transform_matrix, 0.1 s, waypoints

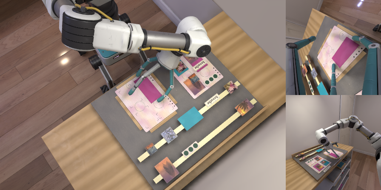R 575 -98 62, 8 -69 -72, -8 71 -70, 143, tips 0 -75 200, 68 41 199, -68 40 199. Base. Camera 861 -271 997, -27 16 -95, 52 85 0
matrix: -0.994 -0.078 0.078 0.575 -0.110 0.713 -0.692 -0.098 -0.002 -0.696 -0.718 0.062; gripper: 0.143; thumb: 0.000 -0.075 0.200; index: 0.068 0.041 0.199; middle: -0.068 0.040 0.199
base: 0.000 0.000 0.000

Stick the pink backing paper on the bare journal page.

matrix: -0.994 -0.075 0.079 0.575 -0.109 0.708 -0.697 -0.096 -0.004 -0.702 -0.712 0.064; gripper: 0.121; thumb: 0.000 -0.063 0.200; index: 0.058 0.034 0.199; middle: -0.058 0.033 0.199
